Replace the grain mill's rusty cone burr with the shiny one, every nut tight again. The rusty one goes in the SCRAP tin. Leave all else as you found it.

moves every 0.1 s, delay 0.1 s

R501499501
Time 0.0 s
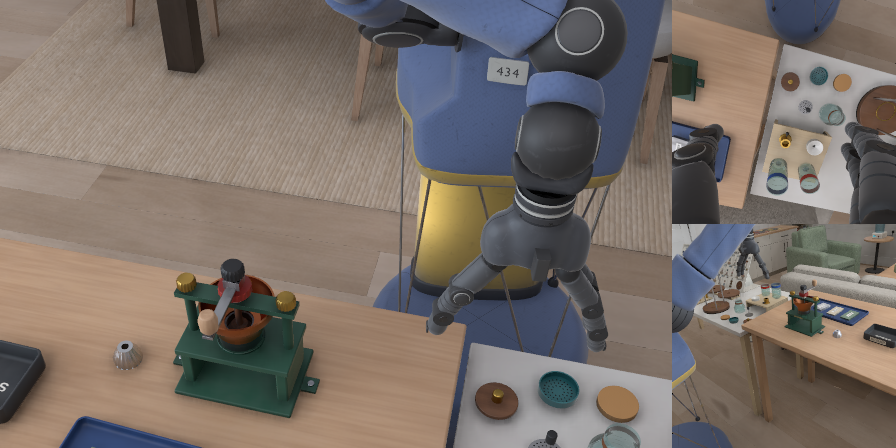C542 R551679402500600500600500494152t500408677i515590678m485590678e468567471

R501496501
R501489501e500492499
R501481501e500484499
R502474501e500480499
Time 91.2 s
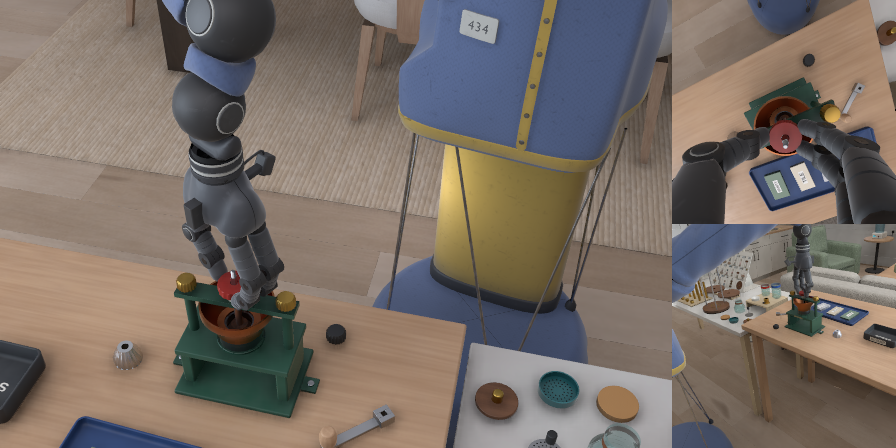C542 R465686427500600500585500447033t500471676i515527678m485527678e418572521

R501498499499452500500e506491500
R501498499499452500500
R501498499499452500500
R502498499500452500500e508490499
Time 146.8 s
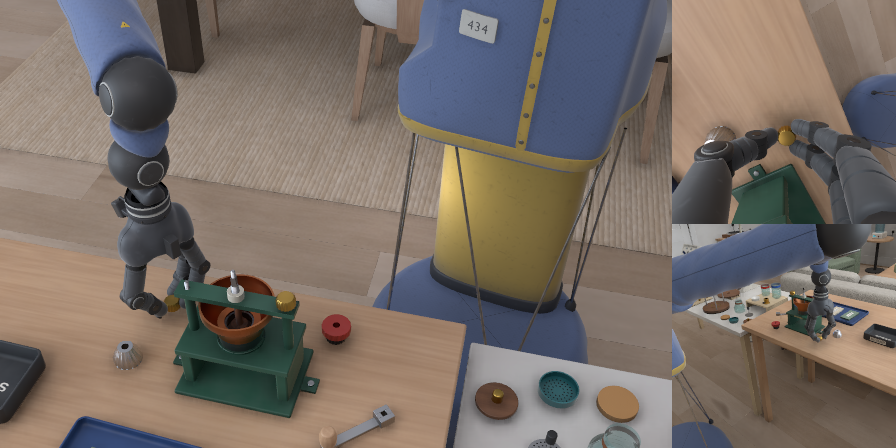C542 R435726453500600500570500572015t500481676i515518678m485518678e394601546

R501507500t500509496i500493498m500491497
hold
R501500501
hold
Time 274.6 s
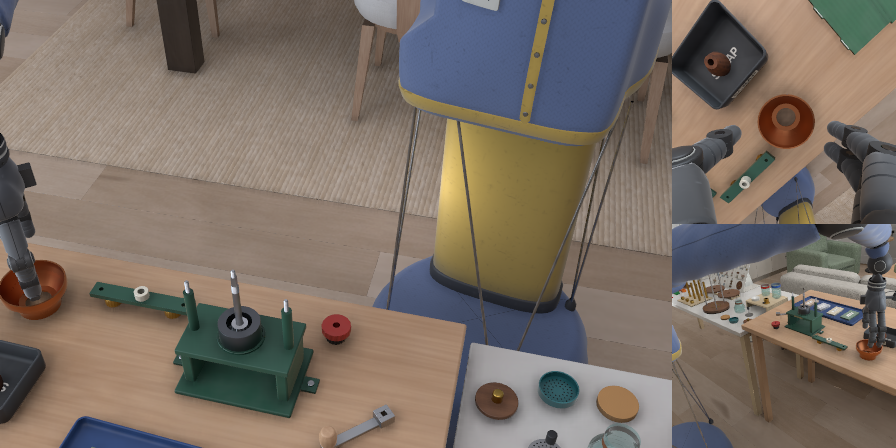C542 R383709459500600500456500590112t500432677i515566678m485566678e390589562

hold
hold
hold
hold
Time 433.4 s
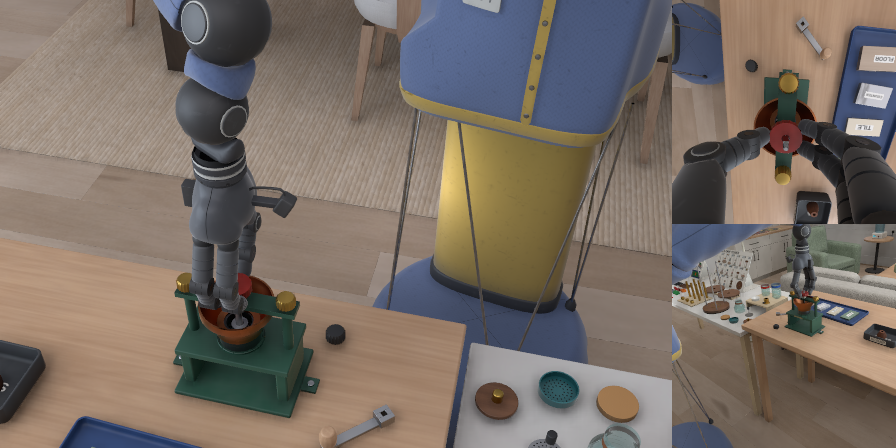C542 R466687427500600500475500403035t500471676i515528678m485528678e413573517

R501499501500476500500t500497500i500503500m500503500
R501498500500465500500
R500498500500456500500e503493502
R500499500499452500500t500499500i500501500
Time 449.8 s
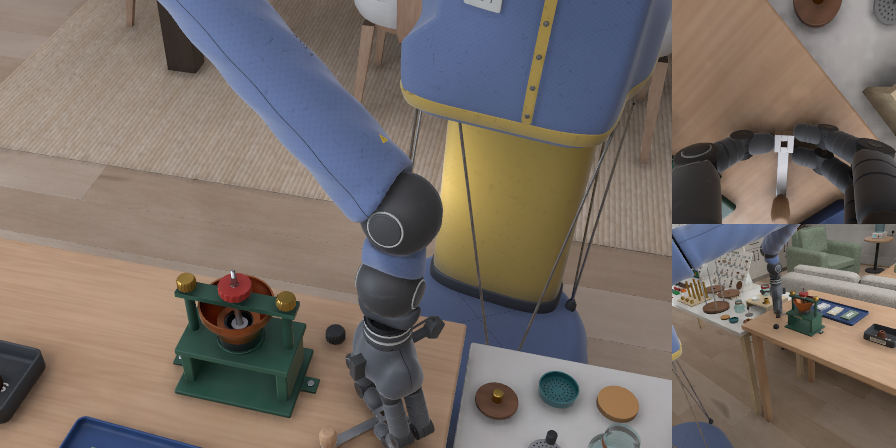C542 R514733407500600500550500413020t500478658i515520660m485520660e448590472

Rt500510495m500492496
Rt500510495i500491496m500491496
Rt500510496m500491497
hold
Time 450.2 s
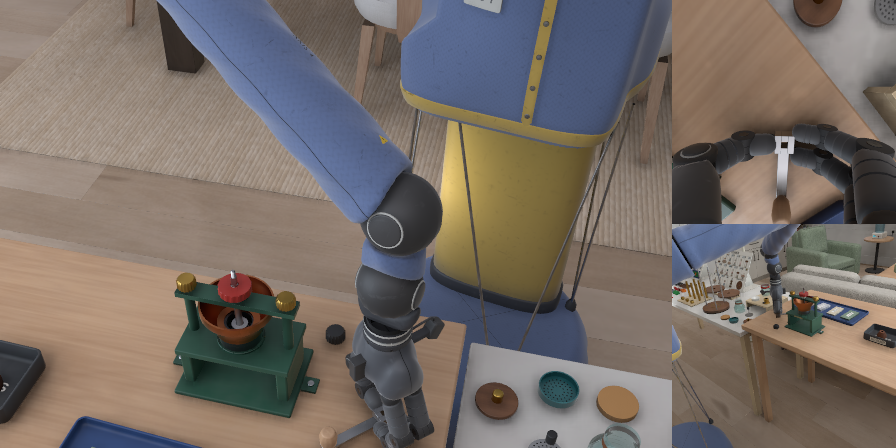C542 R514733407500600500550500413016t500480657i515518659m485518659e448590472

hold
R501488500
R501477500
R501465501e499479508
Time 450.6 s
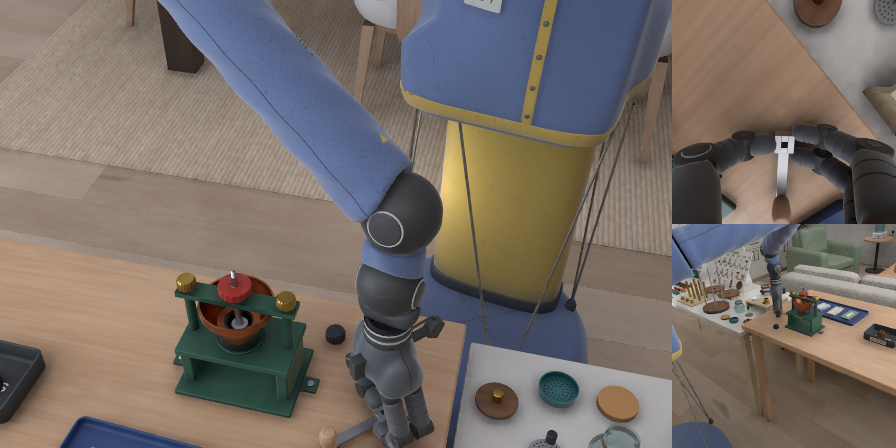C542 R514730407500600500550500413015t500481657i515519659m485518660e447587473

R500458501500498500500e501473510
R498452501500493500500e501469513
R497450502500488501500e499468516
R496448502500486501500e501466517
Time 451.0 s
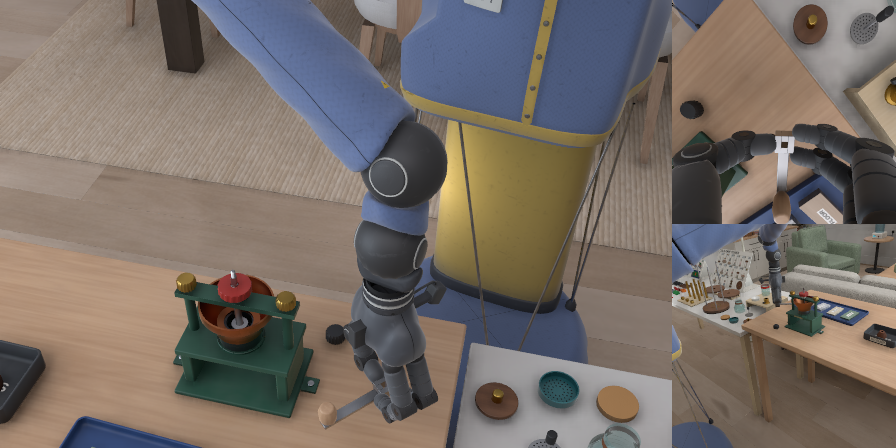C542 R513712407500600500556500417015t500481657i515519659m485518660e447573479

R495448503500487500500e502466518
R492449504501487500500e499468520
R489451505501487500500e498471521
R488459505500489500500e498476519
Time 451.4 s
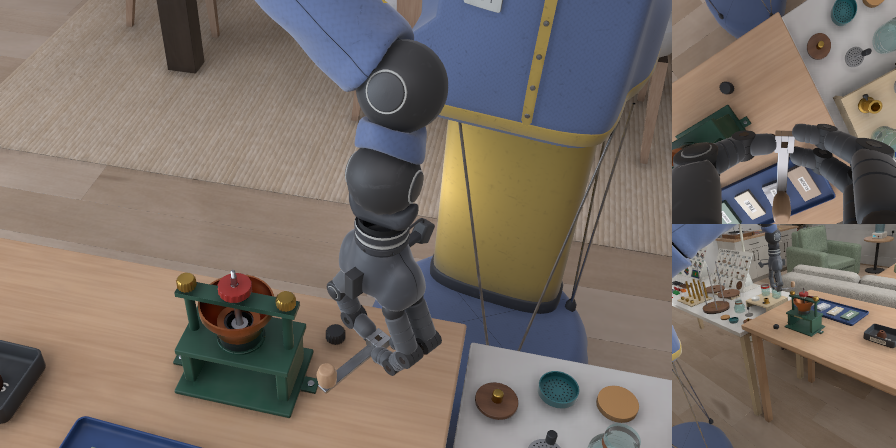C542 R510690408500600500572500430015t500481657i515519659m485518660e446558489

R487468506500491501500i500491496m500490495
R483477508500491501500
R477483510501491500500
R468484514500490500500e484491524
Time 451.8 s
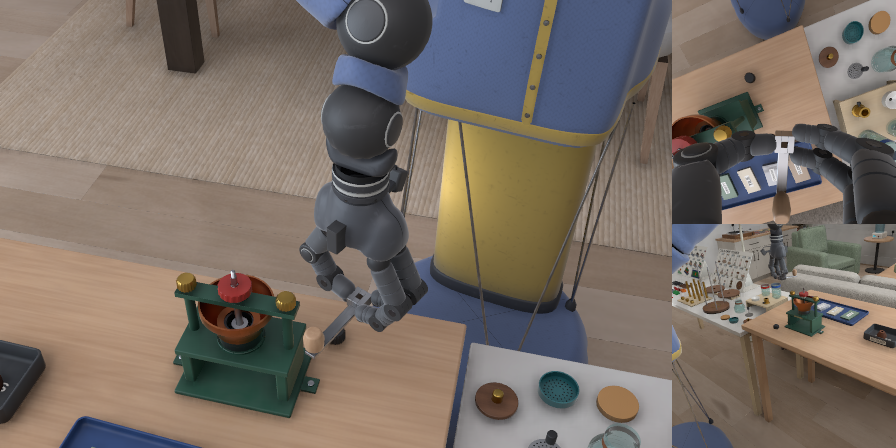C542 R503678412500600500581500442015t500481657i515519659m485518660e443551498

R460484517500488500500e481489530
R457486519500487501500e480491531
R456490519500486501500
R456494518500487501500e470511527
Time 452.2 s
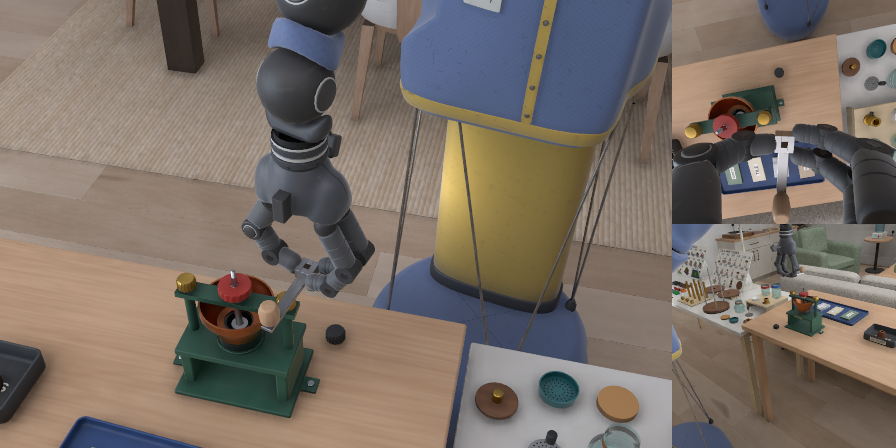C542 R485672419500600500591500458015t500481657i515519659m485518660e433547512

R458498518501488501500e470515524
R466501515501490501500e480509519
R478502510500492501500e489504513
R489507506e493506504
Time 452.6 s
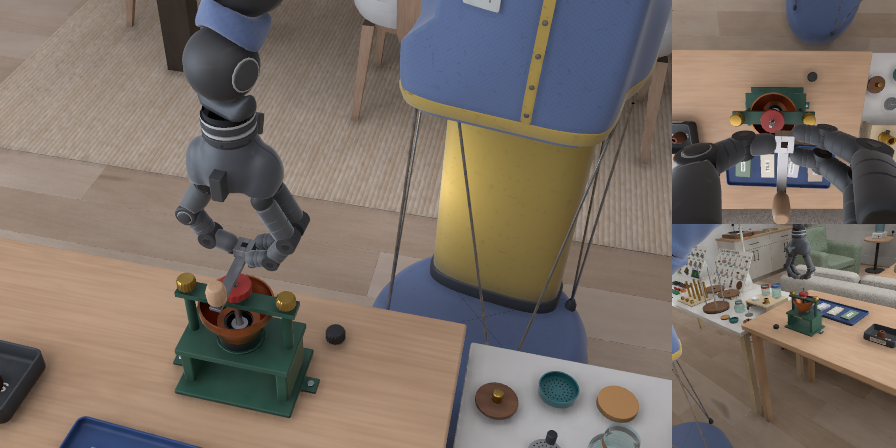C542 R468672425500600500596500474015t500481657i515518659m485518660e424551521

R497513502e495509497
R500515501e496510494
R501513501e496509495
R501506501e497506498
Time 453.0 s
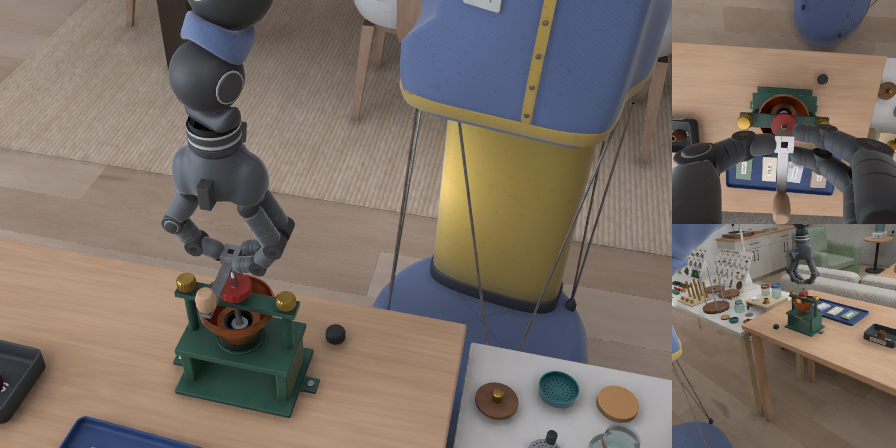C542 R466677426500600500597500476015t500481657i515518659m485518660e422554520

R501501501e498503500
hold
hold
hold
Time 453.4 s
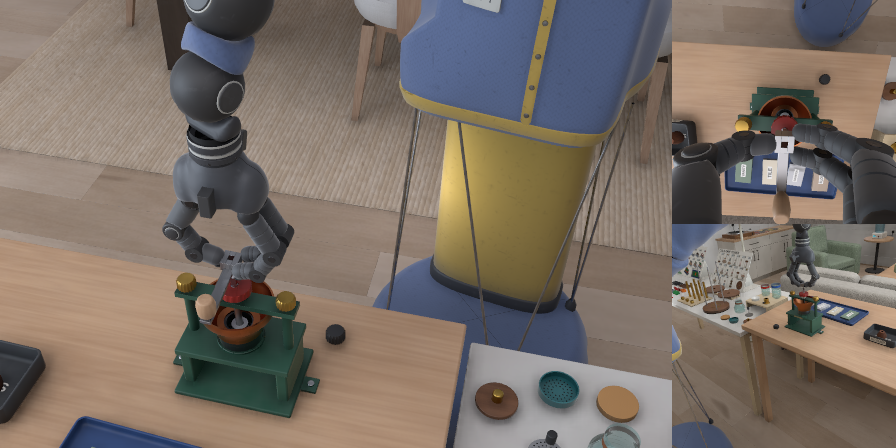C542 R466679427500600500597500476015t500481657i515518659m485518660e422554520

Rt500509496m500490493
hold
hold
hold
hold
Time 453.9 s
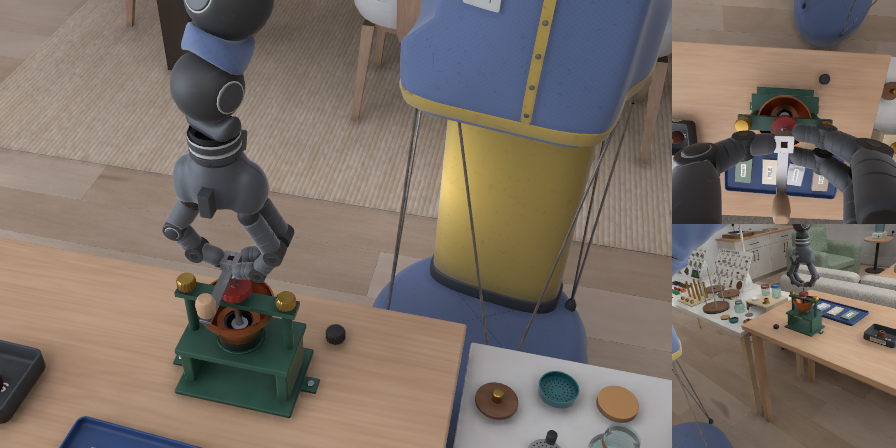C542 R466679427500600500597500476015t500480658i515518659m485518659e422554520

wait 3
R502499499500500501500
R502501498500500502500
R502503499
R502503501
R502503501
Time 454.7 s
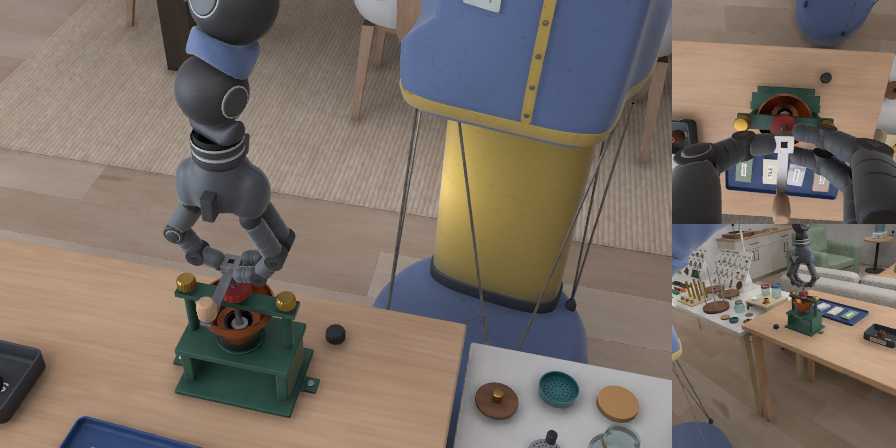C542 R466681426498600500597502476015t500480658i515518659m485518659e423555518

R502503501
R502503500e495510497
R501503500e492514497
R501504500e492515497
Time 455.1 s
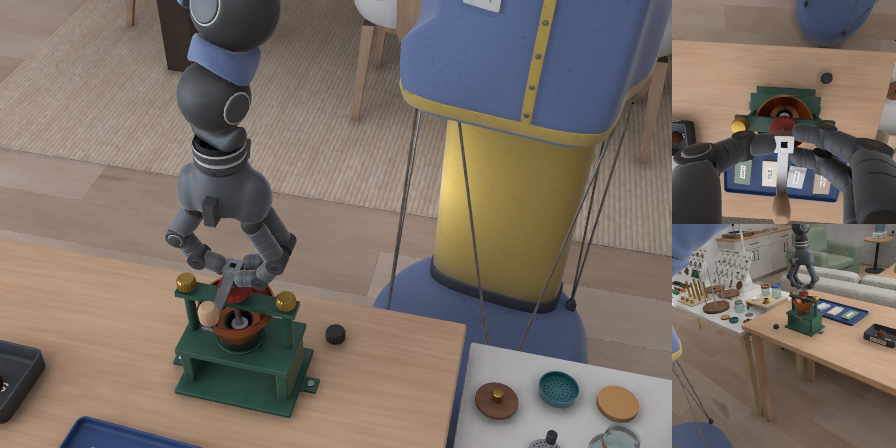C542 R466683426498600500597502476015t500480658i515518659m485518659e421558517

R502502500e493513498
R502501501
R501499501
hold
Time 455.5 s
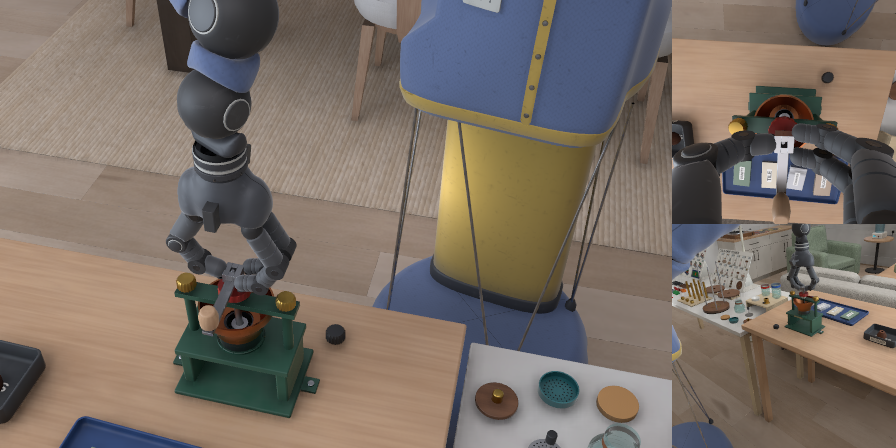C542 R466684426498600500597502476015t500480658i515518659m485518659e420561517

R501500501
R501500501
R501501501499501500500
R501502501
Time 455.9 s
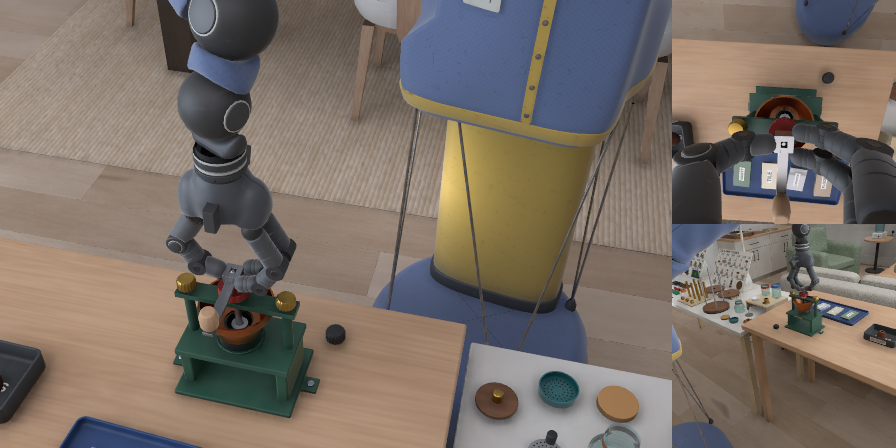C542 R466685426498600500597502475015t500480658i515518659m485518659e419561517

R501503500498500499500
R502503500
R502503501498500499500
R501503501497500499500
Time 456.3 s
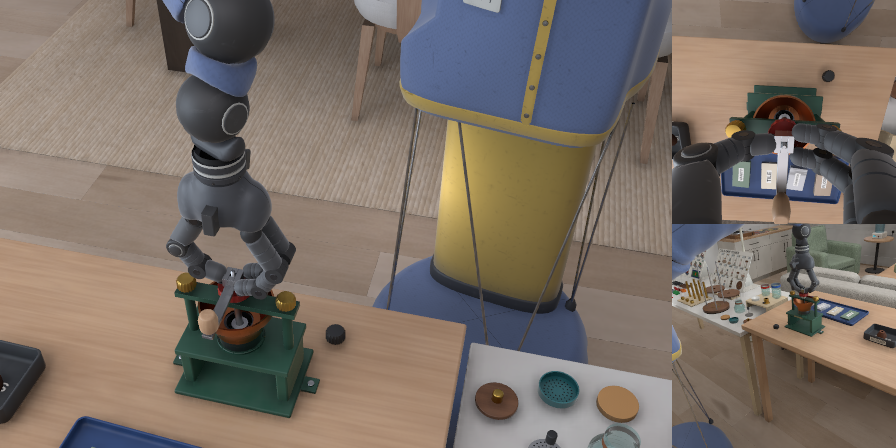C542 R466687426499600498597500475015t500480658i515518659m485518659e417563518

R501502501
hold
hold
R501498500
hold
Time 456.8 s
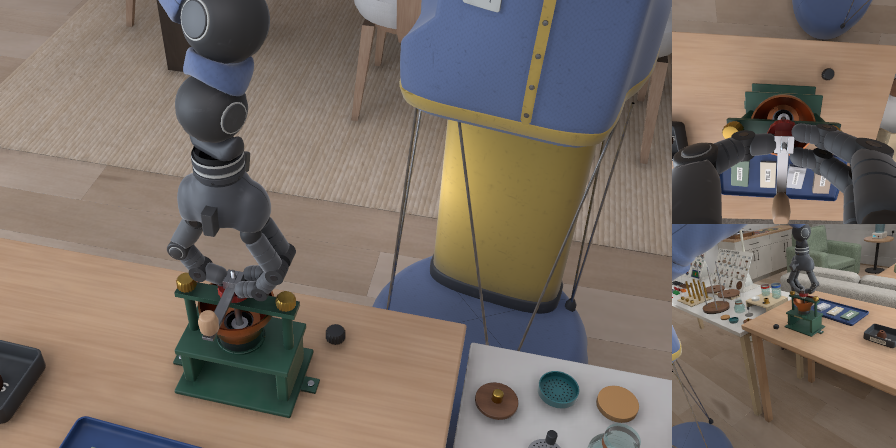C542 R466687426500600496597499475015t500480657i515518659m485518659e416564519

hold
hold
R502500501t500508497i500492497m500491495
R502501501500499500500t500504499i500496499m500496498
Rt500499500i500501500m500501500
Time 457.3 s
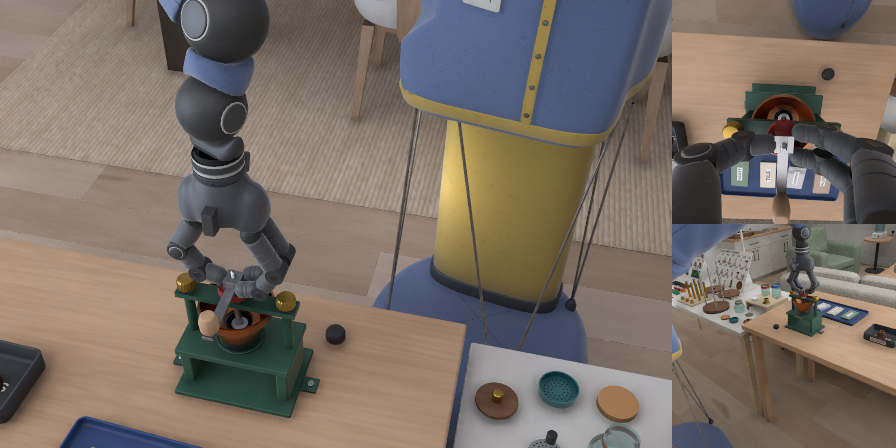C542 R466687426500600496597499476016t500480658i515518659m485518659e416564519

Rt500498500i500502500m500502500
Rt500497500i500503500m500503500
R501500501t500497500i500503500m500504500
Rt500497500i500503500m500503500
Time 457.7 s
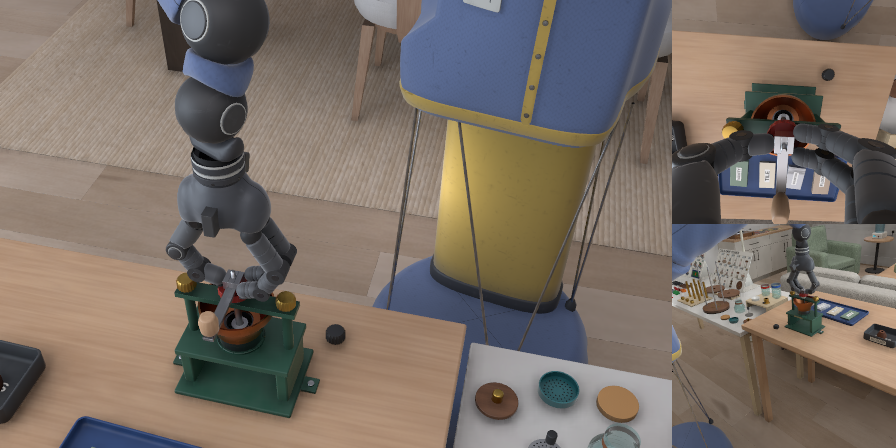C542 R466688426500600496597499476021t500477657i515521659m485521659e416564519

R501498501
R501490501i500503501
R502480501i500502501
R502475501t500499501
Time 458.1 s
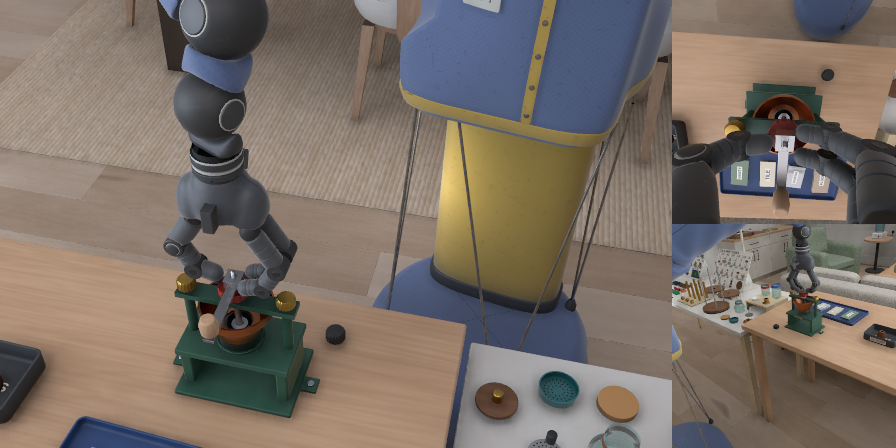C542 R466684426500600496597499476025t500475657i515523659m485523659e416563521

R502477500m500501501
R501485500
Re501498501
hold
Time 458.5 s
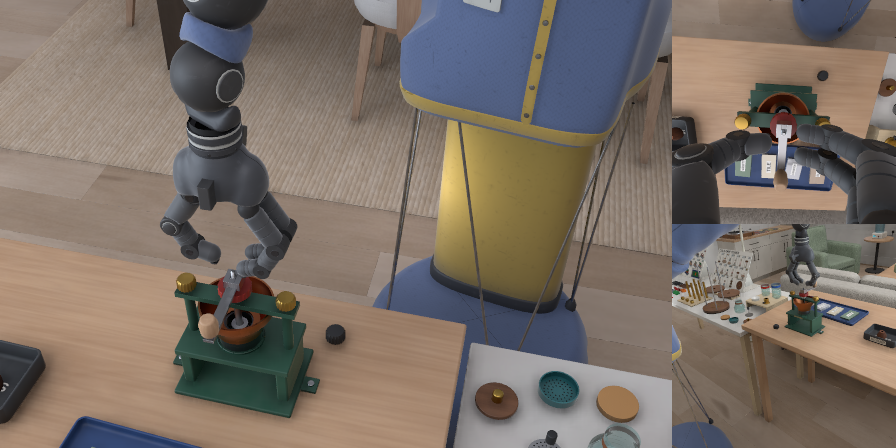C542 R466678426501600496597499476027t500474658i515524660m485524660e417560522

hold
Rt500500501i500501501
Rt500492508i500508508m500508507
Rt500474518i500528518m500528518
Rt500449519i500551519m500552519
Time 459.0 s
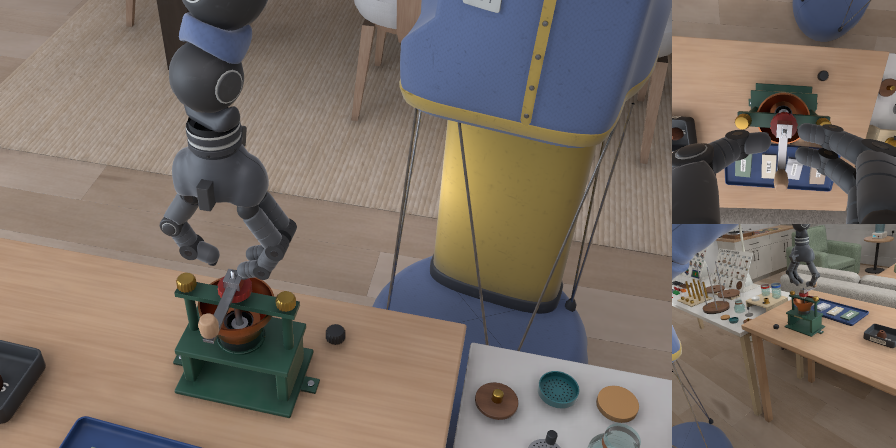C542 R466678426500600496597499476035t500471663i515528664m485528664e417559522

Rt500444510i500557510m500557510
hold
Rt500479497i500520497m500520497
hold
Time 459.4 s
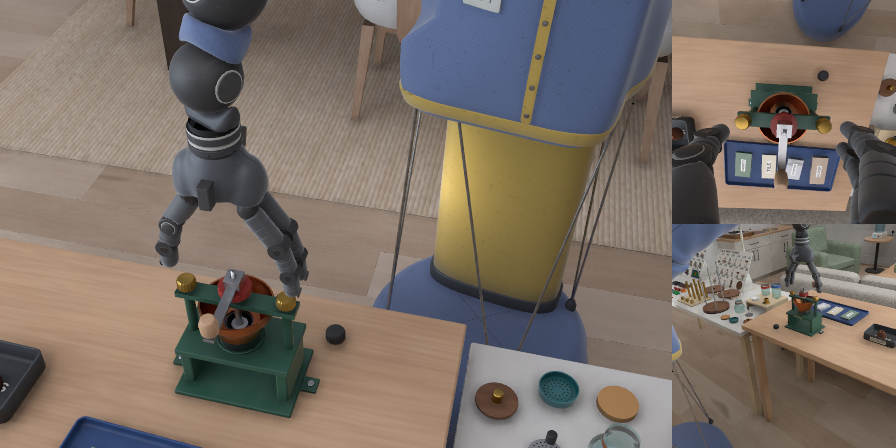C542 R466678426500600496597499476152t500413678i515587679m485587679e417559522

hold
R502488500501500500500t500504500i500496500m500496500
R502478500502500500500t500512500i500488500m500488500
R505477502503497501500m500488500
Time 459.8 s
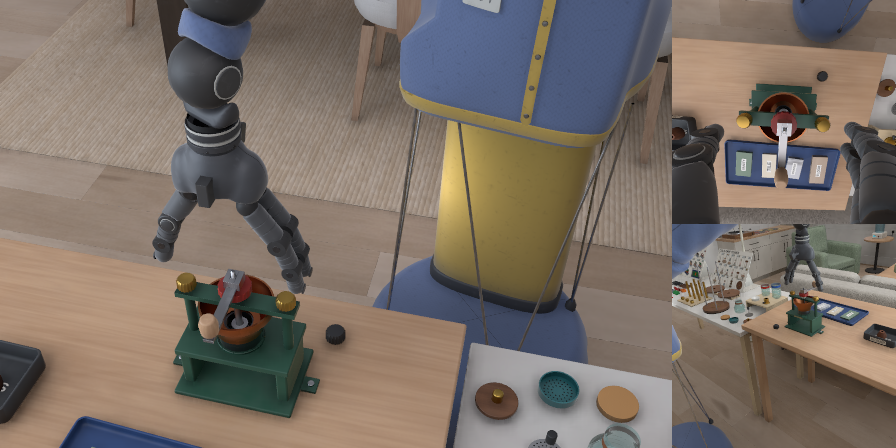C542 R466675426501600497597499476152t500411677i515587679m485588678e418559522

R508483503503493501500t500510499i500490499m500489499
R512489505502487500500t500508499i500490499m500489499e508490498
R514494506501481500500t500507500i500489500m500489500e506491500
R515497507500479500500t500506500i500488500m500488500e504494499
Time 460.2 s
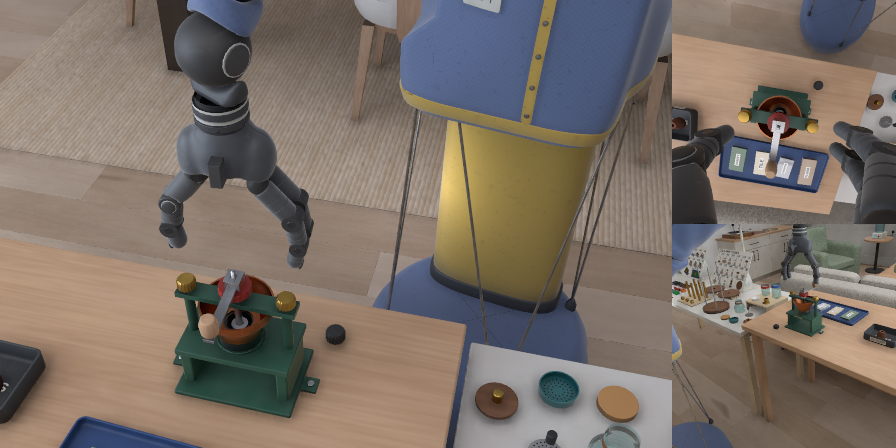C542 R470669428500600500600500495122t500425677i515571678m485570678e422552522

R515499507500480500500t500507500i500488500m500487500e503496499
R515500507500480500500t500507500i500488500m500488500
R515500507500480500500t500508500i500488500m500488500
R515500507500480500500t500508500i500488500m500487500
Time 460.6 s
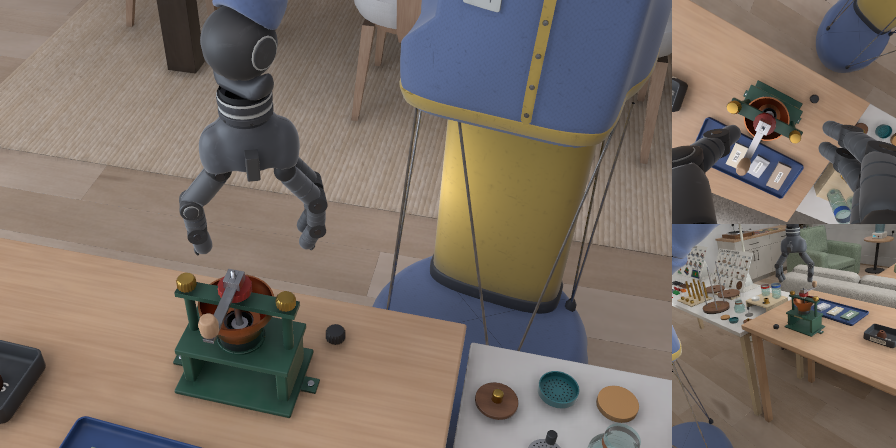C542 R475669430500600500598500521103t500432677i515558678m485557678e424550522

R515501507500480500500t500509500i500488500m500488500
R515501507500481500500t500509500i500488500m500488500e504497498
R516501507500481500500t500510500i500488500m500488500e504496499
R516502507500480500500t500510500i500488500m500488500e504497498
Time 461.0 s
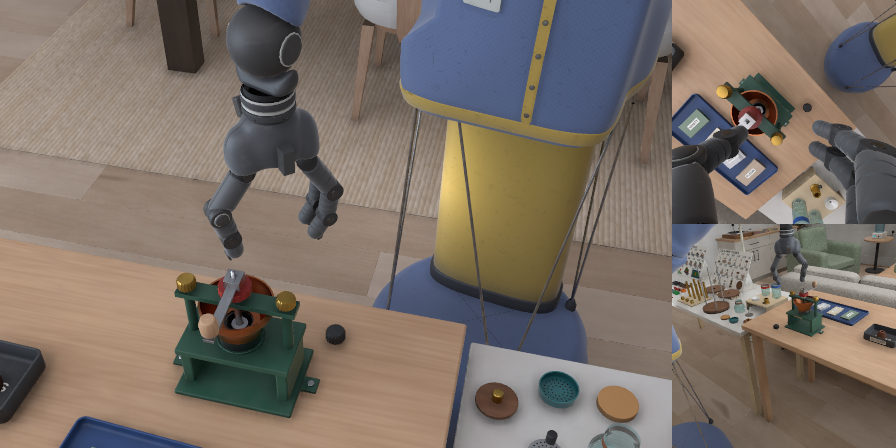C542 R481670433500600500587500549079t500443677i515544678m485543678e426549521

R515502507500480500500t500510500i500488500m500488500e503498498
R514503507500481499500t500512500i500488500m500488500e502499498
R514503506500481499500t500512500i500490500m500495500
R514504507500480500500t500512500i500495500m500495500
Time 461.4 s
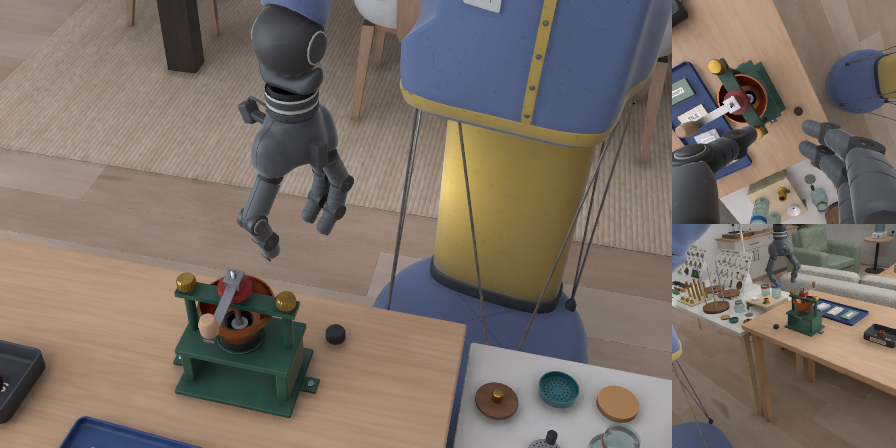C542 R487672436500600500569500573052t500455677i515530678m485529678e428546520

R515505507500479500500t500512500i500497500m500497500
R514506506500480500500t500512500
R513507506500480500500t500504499i500495499m500496499e503500495
R512509506500480500500t500503500i500499500m500499500e503500495
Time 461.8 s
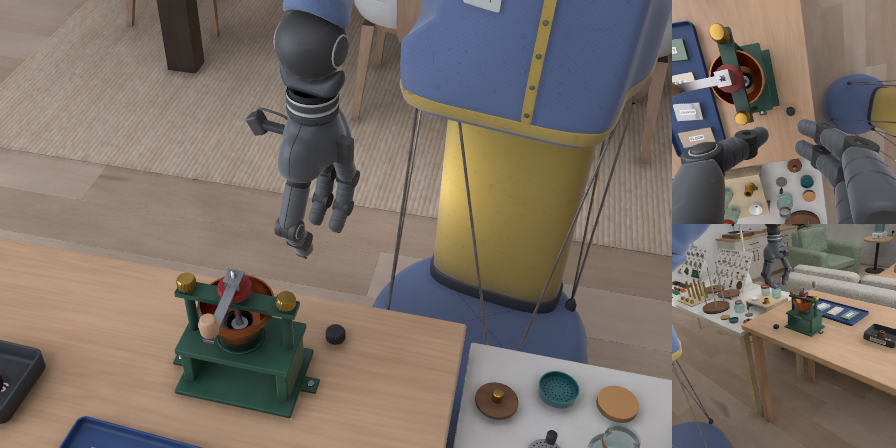C542 R493675439500600500540500592033t500470677i515526678m485525678e430546518

R511509505500480500500t500505498i500496499m500497499e502502494
R510510504500482500500t500512497i500493498m500493498e501504494
R508513504500485500500t500501500i500499500m500499500e500505493
R507520504500491499500t500498501i500503501m500503501e498510491
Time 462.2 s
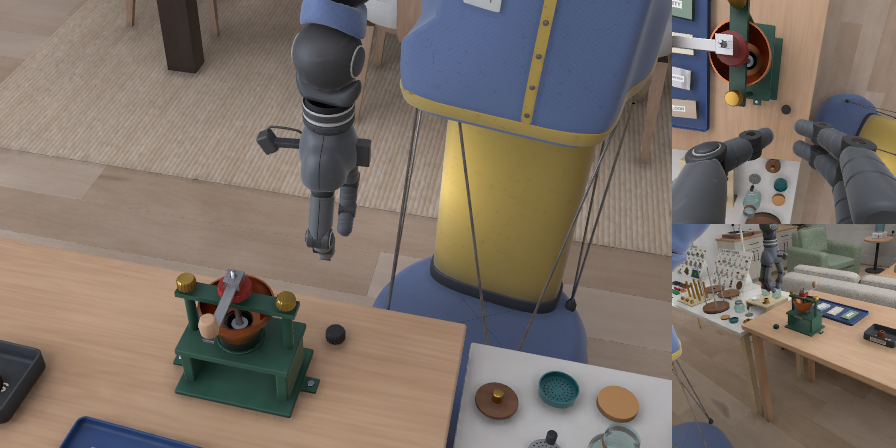C542 R497680441499600500513500599020t500478675i515520677m485521676e432546515

R506527502t500495502
R503534501500500500500
R501537501
R501538501e496524482
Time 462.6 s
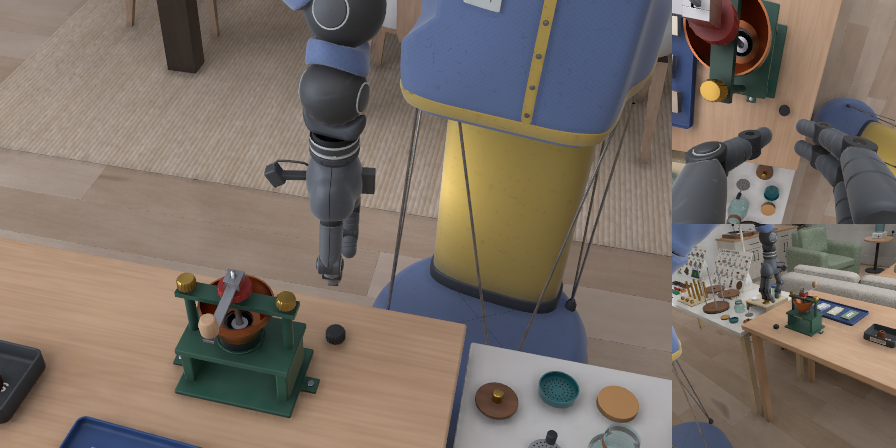C542 R498695441500600501511499599030t500473676i515525678m485525678e431554508

R502538501e490533483
R502536501e484543484
R501534501
R500527500
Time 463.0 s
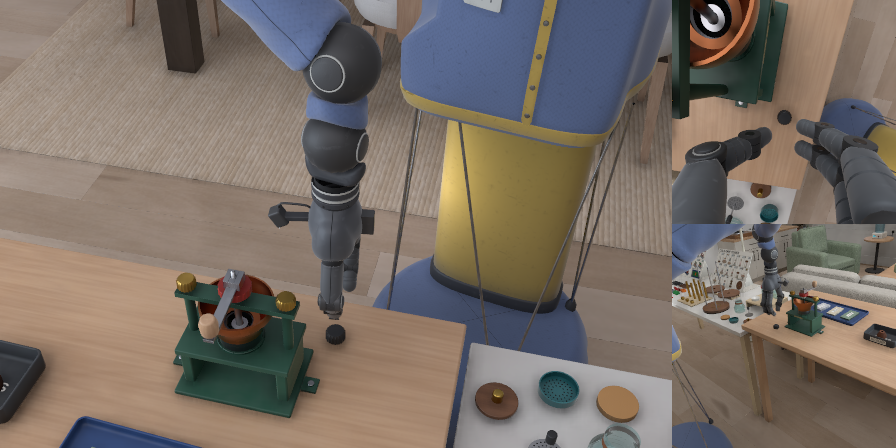C542 R498711441500600501511499599030t500473677i515525678m485525678e427569500

R501518500
R502508501
hold
hold
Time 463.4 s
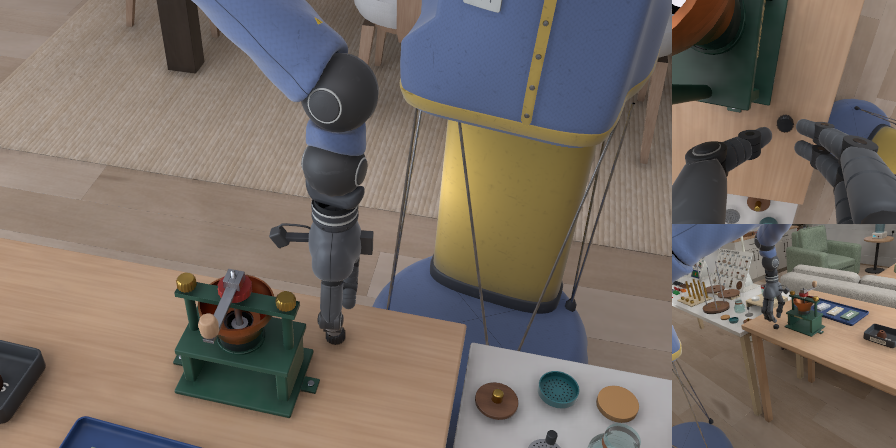C542 R498717441500600500511500599030t500473677i515525678m485525678e427572498

hold
R501499500
hold
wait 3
R501500501500510500500
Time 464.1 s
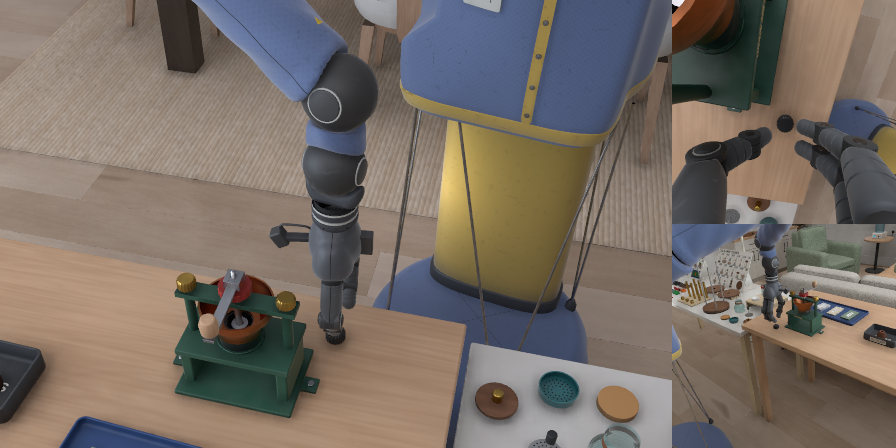C542 R498717441500600500511500599030t500473677i515525678m485525678e427572498

R501500501500522500500
R500501501500534500500e495509501
R500501501500543501500
R501501501500546501500
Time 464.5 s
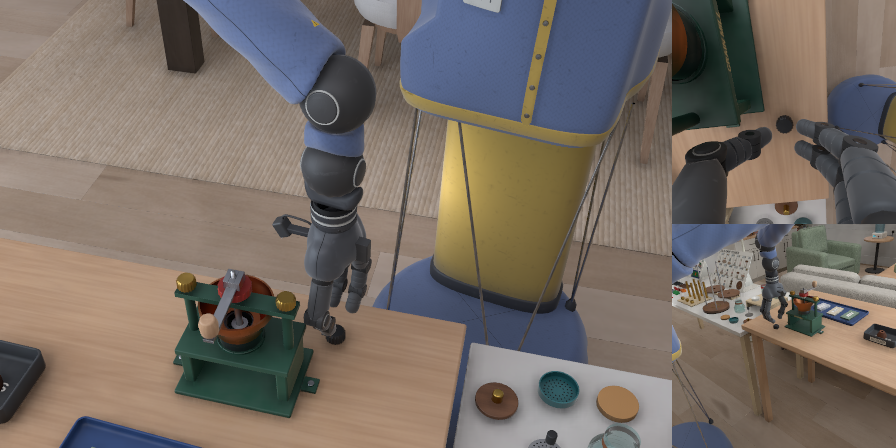C542 R498717441500600500555500583030t500473677i515525678m485525678e425576499

R501502501500547500500e492514501
R500503501500548500500
R500502501500548500500e493513501
R500502501500548500500
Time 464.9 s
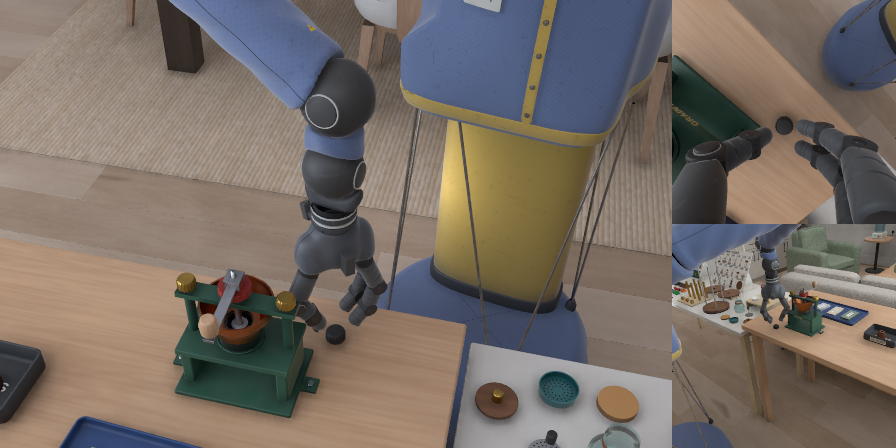C542 R498719442500600500596500527030t500473676i515525678m485525678e422581499

R501503501500548500500e493515501
R501503501501542500500
R501502501501535500500e496509500
R501506501500523500500
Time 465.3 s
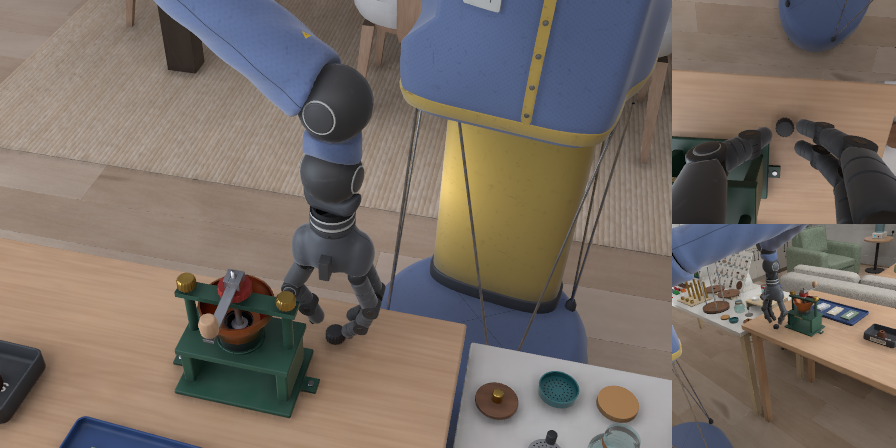C542 R497720442500600500595500470030t500473677i515525678m485525678e420585499

R501512501500510500500
R501516501500503501500
R501515501t500501500i500498500m500499500
R501509501t500505500i500495500m500495500
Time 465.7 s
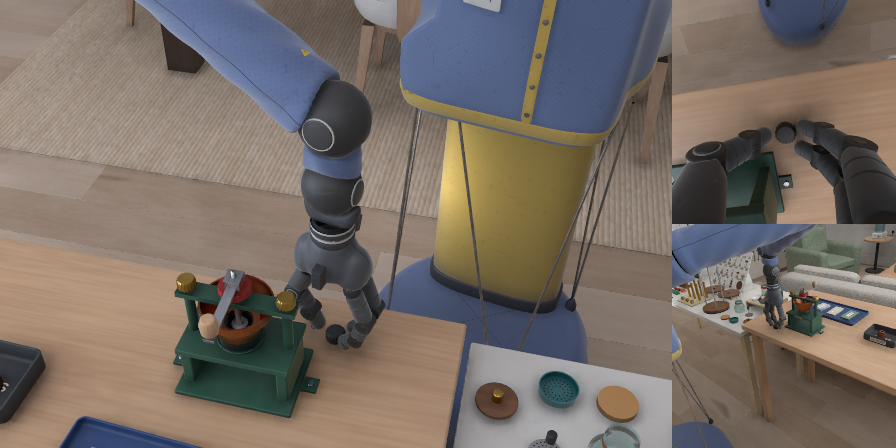C542 R497727442500600501590500456029t500473677i515525678m485525678e420590497

R501503500
Rt500505500i500495500
Rt500501500i500499500m500499500
Rt500505498i500496499m500497499
Rt500509496i500493497m500493497
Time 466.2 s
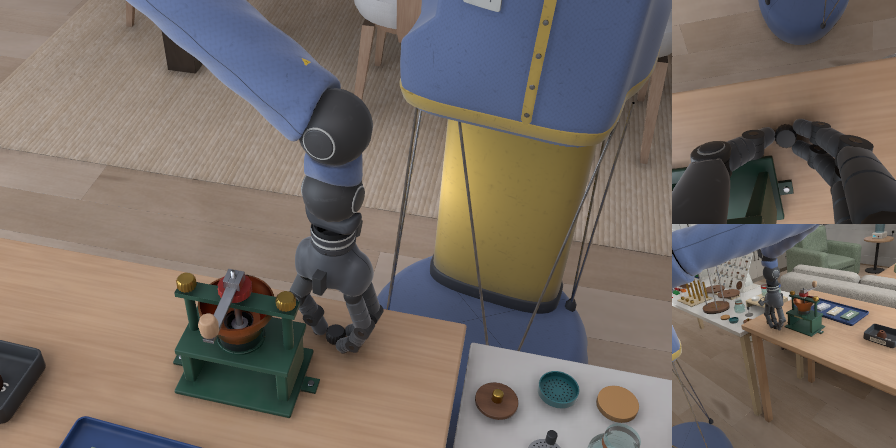C542 R497728442500600500590500456022t500477677i515521678m485522678e420591496

Rt500511496i500492497m500492497
Rt500511496i500491496m500491497
Ri500491497m500492498
hold
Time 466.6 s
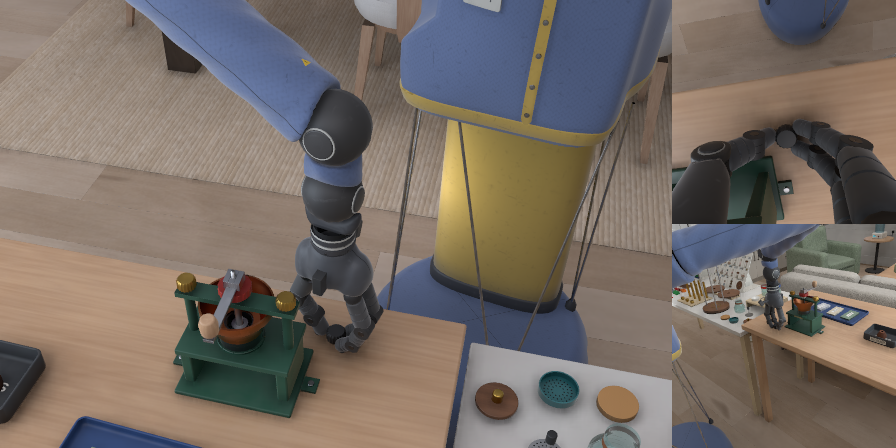C542 R497728442500600500590500456019t500479676i515520678m485520677e420591496

hold
R501488501
R501476501e497487509
R501464500e498479512
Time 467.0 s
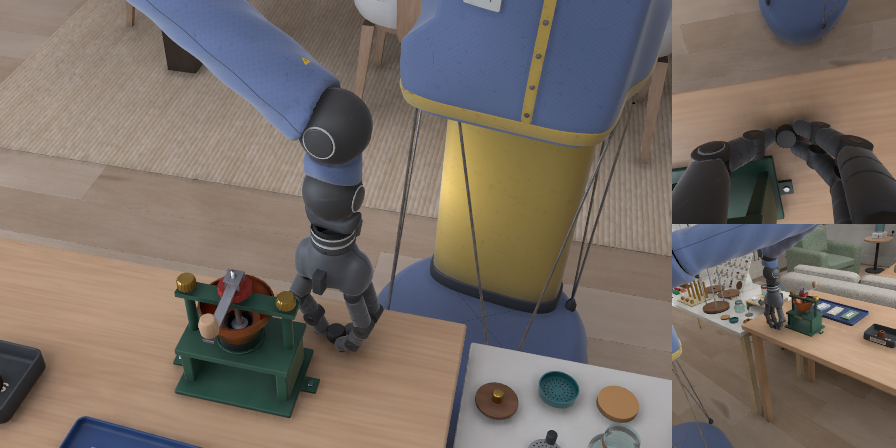C542 R497726442500600500590500456019t500479676i515520677m485520677e420590497

R502458500e499474514
R501455500500500500500e500473515
R501456500e500475515
R501455500e500476515
